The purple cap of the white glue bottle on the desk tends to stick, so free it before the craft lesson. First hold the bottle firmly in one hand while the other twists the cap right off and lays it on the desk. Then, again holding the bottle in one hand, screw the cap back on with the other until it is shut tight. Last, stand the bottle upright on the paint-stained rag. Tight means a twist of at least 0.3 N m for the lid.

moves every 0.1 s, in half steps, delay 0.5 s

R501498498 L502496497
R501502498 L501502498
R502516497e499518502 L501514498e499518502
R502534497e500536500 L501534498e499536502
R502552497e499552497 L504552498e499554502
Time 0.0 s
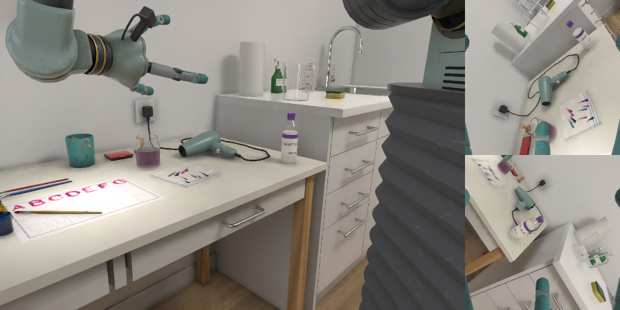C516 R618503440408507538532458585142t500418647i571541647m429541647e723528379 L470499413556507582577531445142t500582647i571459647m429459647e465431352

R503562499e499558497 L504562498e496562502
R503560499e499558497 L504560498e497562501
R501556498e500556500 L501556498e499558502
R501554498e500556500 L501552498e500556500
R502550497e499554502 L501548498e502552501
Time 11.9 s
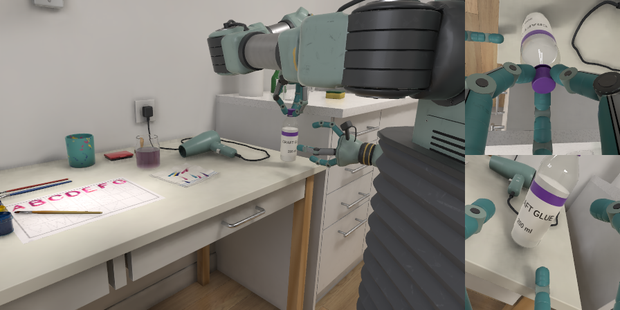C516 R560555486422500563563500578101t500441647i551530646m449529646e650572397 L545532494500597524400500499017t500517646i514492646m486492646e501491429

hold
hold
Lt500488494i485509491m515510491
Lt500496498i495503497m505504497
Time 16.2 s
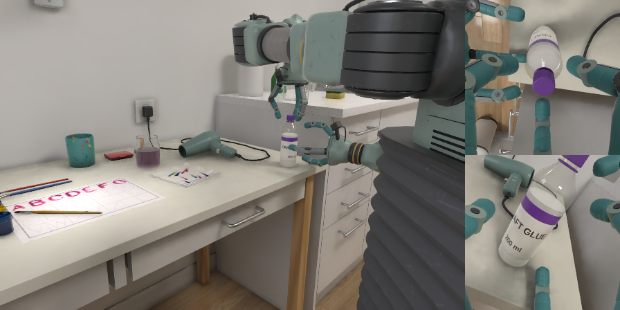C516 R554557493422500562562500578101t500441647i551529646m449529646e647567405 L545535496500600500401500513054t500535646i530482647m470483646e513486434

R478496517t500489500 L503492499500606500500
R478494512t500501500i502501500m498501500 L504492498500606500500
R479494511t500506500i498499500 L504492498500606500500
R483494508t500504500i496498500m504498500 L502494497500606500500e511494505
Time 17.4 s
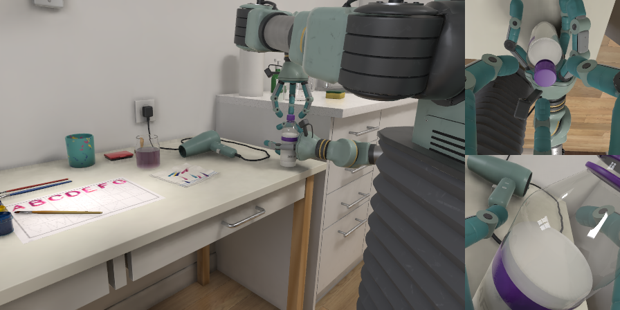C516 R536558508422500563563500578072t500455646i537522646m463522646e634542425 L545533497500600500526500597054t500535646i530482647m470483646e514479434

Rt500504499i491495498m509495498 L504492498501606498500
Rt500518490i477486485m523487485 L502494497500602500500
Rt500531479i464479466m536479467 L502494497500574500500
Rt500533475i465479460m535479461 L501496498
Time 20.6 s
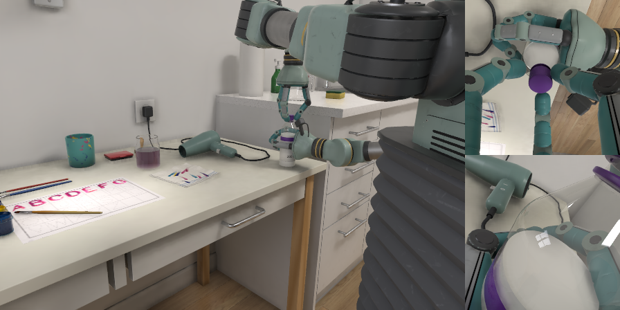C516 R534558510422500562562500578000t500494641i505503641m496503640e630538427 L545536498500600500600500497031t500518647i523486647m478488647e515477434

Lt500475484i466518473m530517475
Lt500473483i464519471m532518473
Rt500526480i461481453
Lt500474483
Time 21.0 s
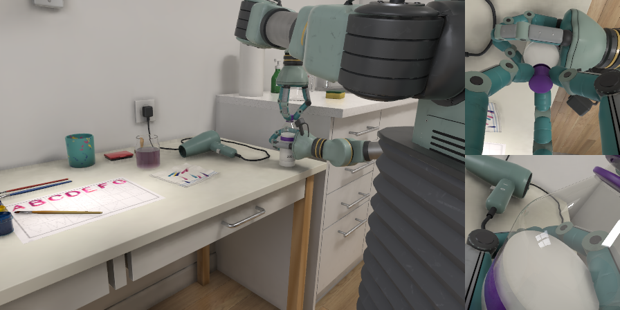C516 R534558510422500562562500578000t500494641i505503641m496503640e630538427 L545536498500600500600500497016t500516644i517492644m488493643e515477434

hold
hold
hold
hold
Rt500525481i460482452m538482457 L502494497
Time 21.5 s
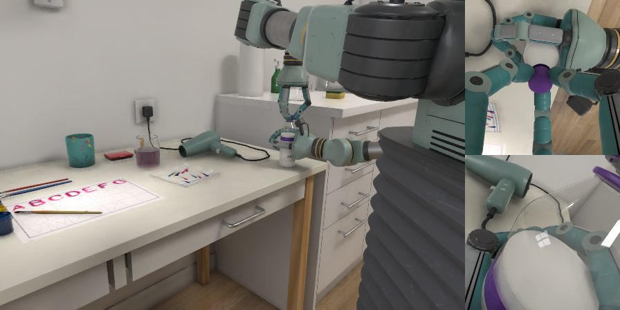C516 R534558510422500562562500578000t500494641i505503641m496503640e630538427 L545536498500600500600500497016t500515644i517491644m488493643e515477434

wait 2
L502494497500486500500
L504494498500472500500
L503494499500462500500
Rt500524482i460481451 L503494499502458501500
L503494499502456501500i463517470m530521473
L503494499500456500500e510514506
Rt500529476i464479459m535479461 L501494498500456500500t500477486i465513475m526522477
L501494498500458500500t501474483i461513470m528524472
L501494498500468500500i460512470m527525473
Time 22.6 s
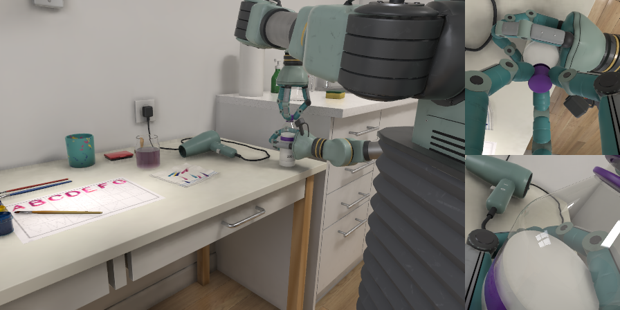C516 R534558510422500562562500578000t500494641i505503641m496503640e630538427 L545536498500600500600500508016t500515644i518493644m489492643e515477434

Lt501475484i459511470
Lt501475484i458510470m527525473
hold
Lt501476484i457508469m526527473
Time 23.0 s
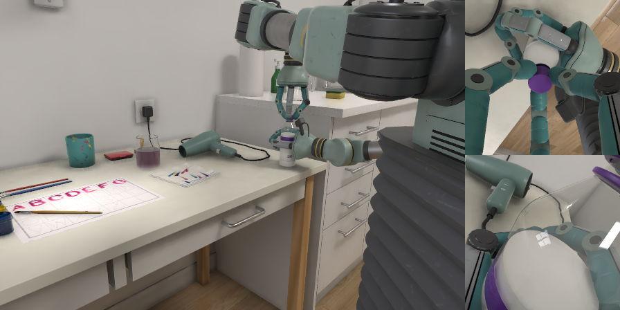C516 R534558510422501562562501578000t500494641i505503641m496503640e630537427 L545536498500600500595500530016t500515644i519496644m490489643e515478434

hold
L501494498502496501500
L501494498502482501500t501476484i457508469m525527472
L500494500502470501500t501476484m525528473
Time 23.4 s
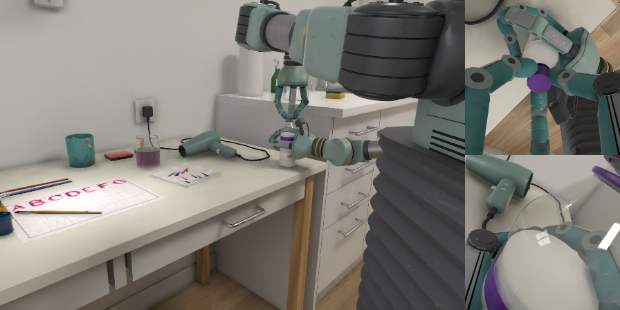C516 R534558510421501562562500579000t500494641i505503641m496503640e630537427 L545536498500600500590500543016t500514644i520497644m490490643e515479434

L500494500500472500500t501476484
L498494499500480500500t501476484i457508469
Lt502476484m524529472
Lt502476484i456507468m524530472
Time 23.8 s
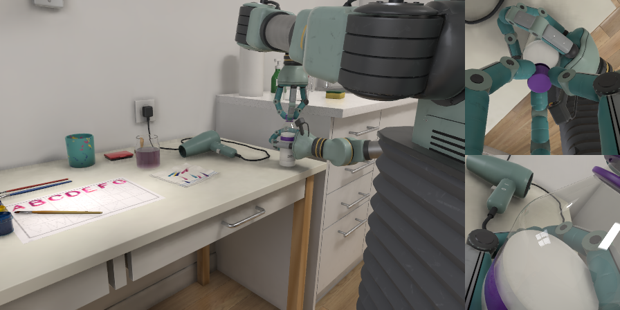C516 R534558510421501562562501579000t500494641i505503641m496503640e630537427 L545536498500600500590500544016t500514644i519494644m490490643e515479434

Lt502476484
Lt502476484i456506468
L501494498502494501500t502476484i455506468m523531472
L501494498502482501500t502476485
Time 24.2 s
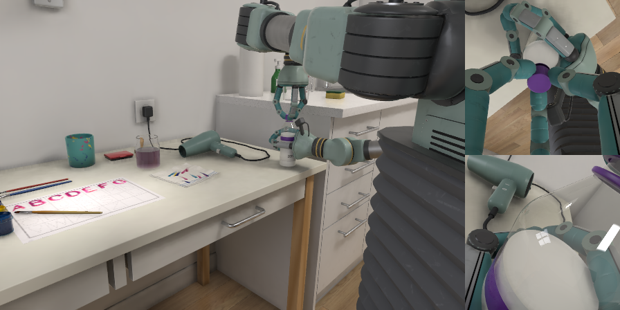C516 R534558510421501561561501579000t500494641i505503641m496503640e630537427 L545536498500600500584500554016t500514644i519495644m491490643e515479434

L500494500500472500500t502476484i455505467
L498494499500472500500t502476484m523532471
Lt502476484
Lt502476484i456503468m525534469
Lt502476484
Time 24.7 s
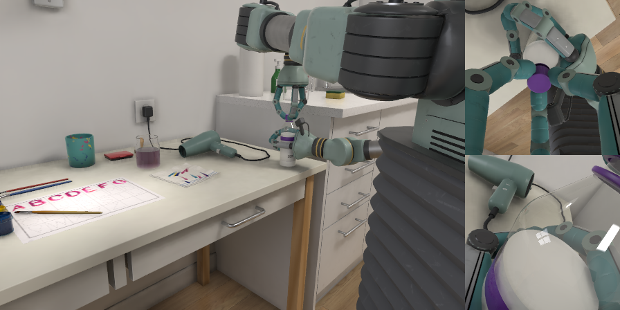C516 R534558510421501561561501579000t500494641i505503641m496503640e631537427 L545536498500600500583500555016t500514644i519495645m490490643e514479434

Lt502476484i456502468m524535469
Lt502476484i456501468
L502494497500494500500t502476484m524536468
L502494497500484500500t503476484i456500468
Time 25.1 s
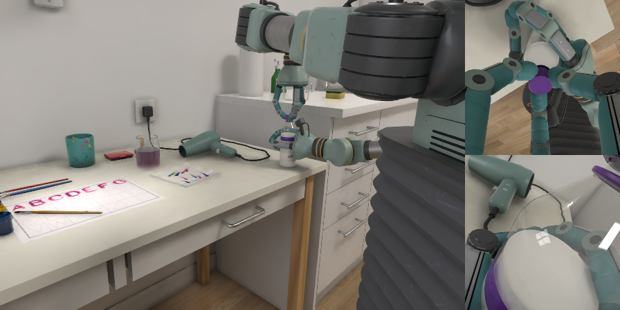C516 R534558510421501561561500579000t500494641i505503641m496503640e631537427 L545536498500600500577500564016t500514644i517496644m489489644e515479434

L503494495502472501500t503476484
L503494495502474501500t503476485m524537468
L502494497t503476485i456500469
Lt503476485
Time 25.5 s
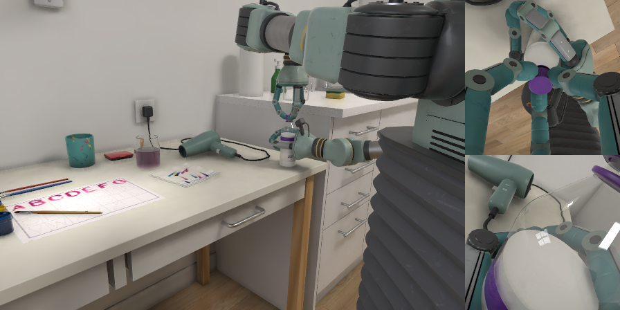C516 R534558510421501561561500579000t500494641i505503641m496503640e631537427 L545536498500600500576500565016t500514644i517496644m488489644e515479434

Lt503476484i456499469
Lt503476484
Lt503476484
L502494497500494500500t503476484
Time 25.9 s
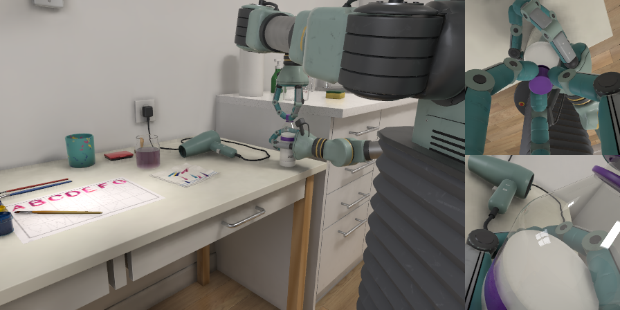C516 R534558510421500561561500579000t500494641i505503641m496503640e631537427 L545536498500600500569500572016t500515644i517496644m489489644e514480434

L504494498500484500500t503476484m524538467
L505494496500474500500t503476484
L505494496500474500500t503476484
Lt503476484
Lt503476484
Lt503476484
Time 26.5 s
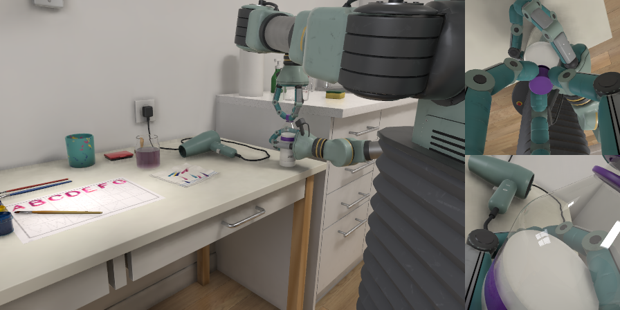C516 R534558510421500561561500579000t500494641i505503641m496503640e631537427 L545536498500600500568500573016t500515644i516497644m488489644e514480434

Lt503476484
Lt503475484
L505496496499496502500t503476485i469511475m534521469
L510494492499488502500t500480487i492523490m529493486
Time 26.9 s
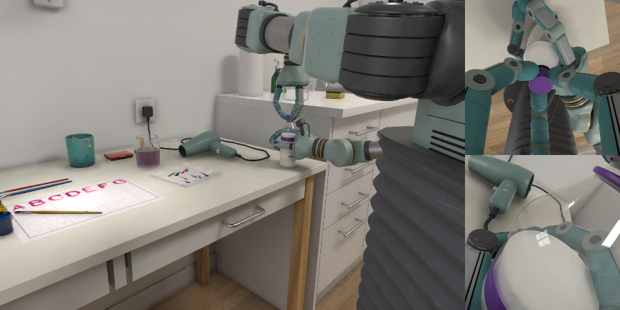C516 R534558509421500561561500579000t500494641i505503641m496503640e631537427 L545536498501600500561500579016t500515644i517497644m489489644e514480434

L511496493499480502500t500479487i494527488m529493486
L511498493500482500500t500477485i493528486m531494484
L511500493498488499500t500479487i495527489m528493486
Lt500484491i501524495m523490492
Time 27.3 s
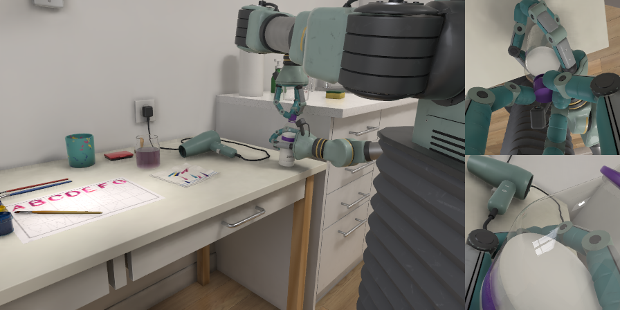C516 R535558510421499562562500579000t500494641i505502641m496503640e631538427 L544536498500600500558500581017t500508640i489482633m490518633e514480434

Lt500490494i507520500m517487497
Lt500496497i513517504m510483502
L509504494t500499499i516515506m507482504
Li514513506m505484504
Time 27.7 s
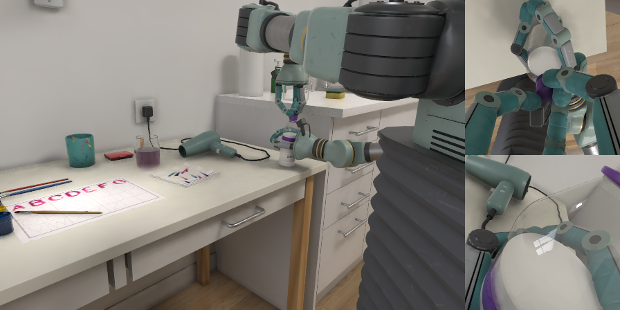C516 R535558510422498562562501578000t500494641i505502641m496503640e631538427 L545535498500600501552500586017t500509643i488483635m490517636e514480434

Lt500504500i514510505m500482505
Lt500516501i519503504m490476506
Lt500523501i521496502m482473507
Lt500520501i518494501m479475506
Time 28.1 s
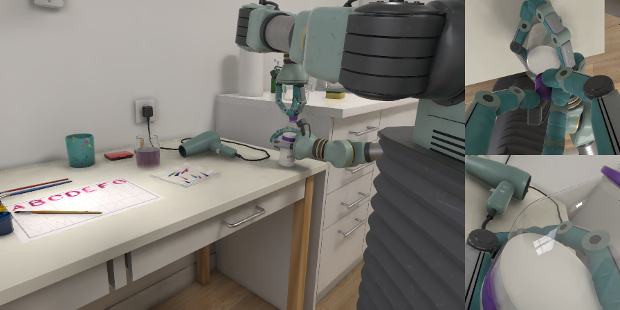C516 R535557509422498562562500578000t500494641i505502641m496503640e631538427 L545535498500600500549499587016t500509645i491481637m490516638e515480434

Li514496500m483482502
Li506499500m494492500
Ri463480458m534478460 Lm500497500
Lm503500500
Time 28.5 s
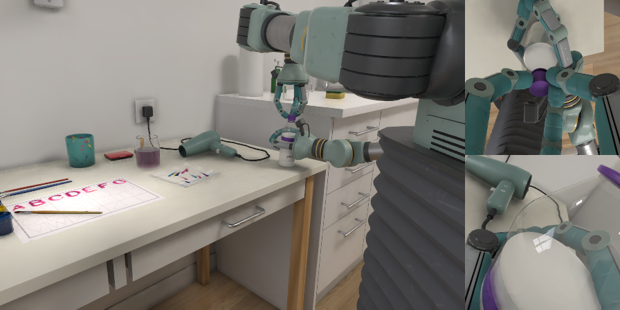C516 R534558510422499562562499578000t500494641i505502641m496503640e630538427 L545535498500600500550500587015t500513645i510486645m488511641e515480434

Lm502501500
hold
hold
hold
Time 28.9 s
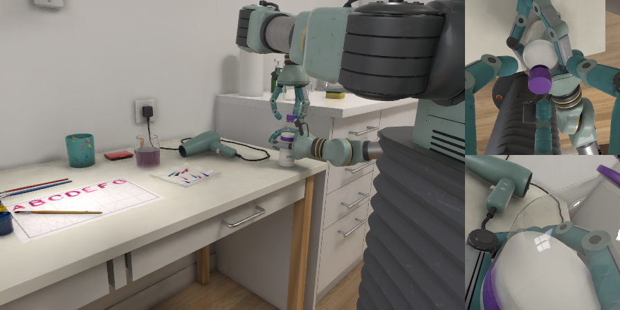C516 R534558510422501562562500578000t500494641i505502641m496503640e630538427 L546536498500600500550500587057t500535647i531482646m467482647e515480434

hold
L502496497
L502484497
L502472497
L502464497
L502464497500506500500
L501472498500538500500
L501484498500576500500
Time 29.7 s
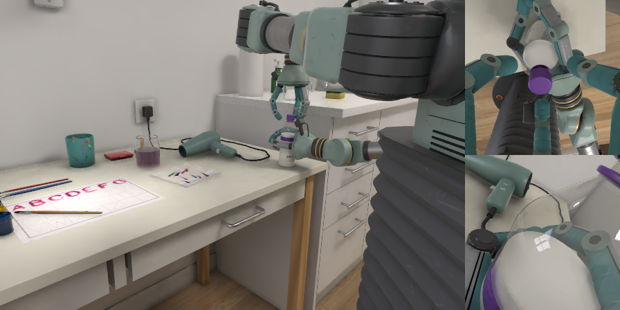C516 R534558510422500562562500578000t500494641i505502641m496503640e630538427 L546536498500600500550500587055t500536647i531482646m469482647e515480434

L501490498500606500500
L501496498500622500500
L501496498502626501500
L501498498500628500500
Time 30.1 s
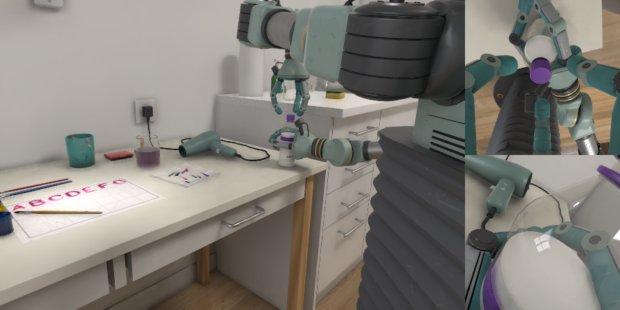C516 R534558510422500562562500578000t500494641i505502641m496503640e630538427 L546531498500600500551500586055t500536647i531482646m469482647e515477434

L501496498500628500500
L500498500500630500500
L501498498500630500500
L499498497500622500500
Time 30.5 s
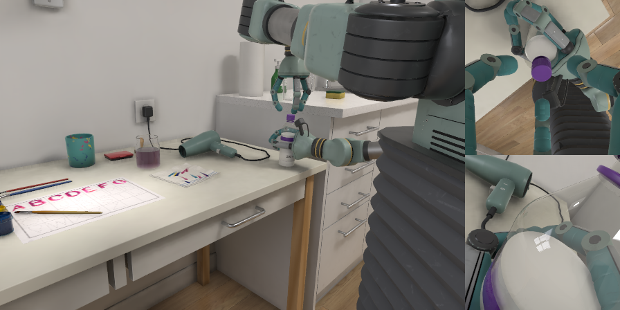C516 R534558510422501562562500578000t500494641i505502641m496503640e630538427 L545530498500600500588500547055t500536647i531482646m469482647e516475434

L499496497500590500500
hold
L501496498500522500500
hold
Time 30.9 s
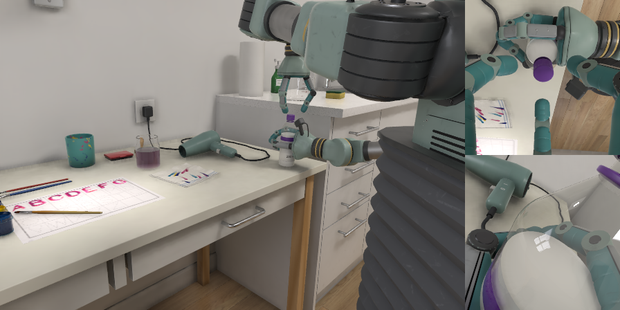C516 R534558510422501562562500578000t500494641i505502641m496503640e630538427 L545530498500600500598500479055t500536647i531482646m469482647e517473433

L502498497
L502498497
L502500497t500497500i497502500m503502500
L503508495t500496499i496503499m505503499
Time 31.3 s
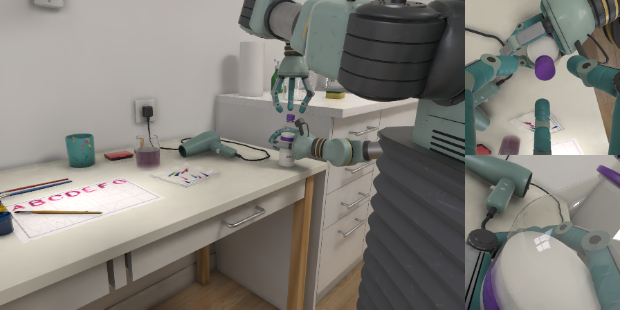C516 R534558510422501562562500578000t500494641i505502641m496503640e630538427 L545530498500600500578500437055t500536647i531482646m469482647e517472433

L504520493t500497500i498502500m502502500
L503528492t500498500i498501500m502502500
L503530492t500493498i491505497m509505497
L503522492t500499500i499501500m502501500
Lt500494499i492504498m508504498
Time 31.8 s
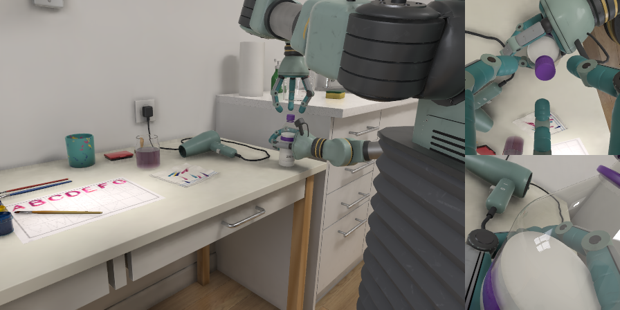C516 R534558510422501562562500578000t500494641i505502641m496503640e630538427 L545530498500600500577500436054t500535647i530482646m470482647e517472433

Lt500503501i503498501m498498501
Lt500499501i500500501m501500501
Lt500498501i499501502m501501502
Li498501501
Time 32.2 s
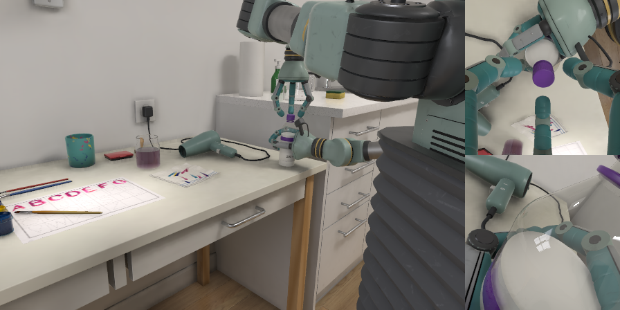C516 R534558510422501562562500578000t500494641i505502641m496503640e630538427 L545534498500600500577500436043t500530646i526485646m475486646e516474433

Lt500495500i497502500m504502500
Lt500495500i496502500m505503500
Lt500495500i496502500m505503500
Lt500495500i496502500m504503500
